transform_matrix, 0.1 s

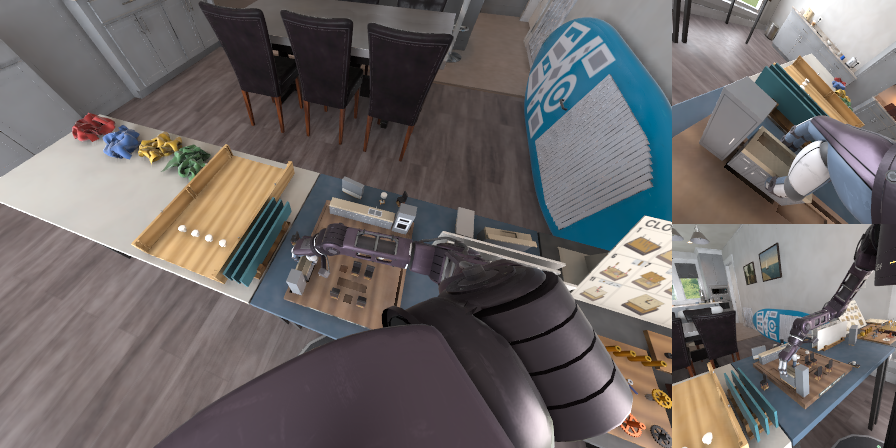R 406 -63 86, 0 0 -100, 68 73 0, 33, tips 12 16 104, 20 61 105, 5 61 105, -9 35 47, -18 35 43. Base. Head -25 58. Camera 113 -31 748, 48 -22 -85, -42 -91 0
matrix: -0.732 0.681 0.004 0.406 0.681 0.732 -0.003 -0.063 -0.005 0.000 -1.000 0.086; gripper: 0.033; thumb: 0.012 0.016 0.104; index: 0.020 0.061 0.105; middle: 0.005 0.061 0.105; ring: -0.009 0.035 0.047; little: -0.018 0.035 0.043
base: 0.000 0.000 0.000
head: -0.435 1.012

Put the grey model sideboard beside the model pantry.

matrix: -0.732 0.681 -0.004 0.405 0.681 0.732 0.002 -0.063 0.004 -0.002 -1.000 0.085; gripper: 0.018; thumb: 0.014 0.038 0.098; index: 0.019 0.050 0.103; middle: 0.005 0.050 0.102
head: -0.432 1.012
